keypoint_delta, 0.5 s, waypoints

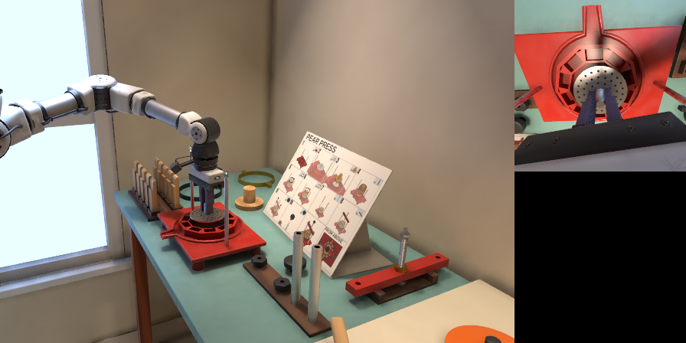R -134 495 1126, 0 100 0, -62 0 78, 17. Base. Camera 1349, 1 32 95, 100 -2 0

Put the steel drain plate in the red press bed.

R500503501491501515512501488
